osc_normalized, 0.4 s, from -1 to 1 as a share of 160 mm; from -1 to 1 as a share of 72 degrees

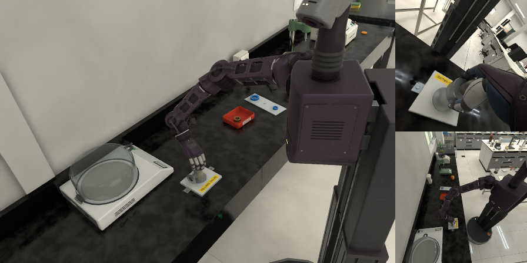R 445 -220 95, 0 0 -100, -75 66 0, 46, tips 14 10 105, 18 69 106, 3 69 105, -11 65 102, -23 66 91. Base. Camera 181 689 970, 21 -77 -60, -98 -18 -10

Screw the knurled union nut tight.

[-0.003, 0.006, 0.004, -0.006, 0.002, -0.644, 0.21, -0.018, -0.129, 0.050, 0.002, 0.066, 0.018, 0.000, 0.042, 0.011, 0.000, -0.007, 0.000, 0.000, 0.000, 0.000, 0.000, 0.000, 0.000]
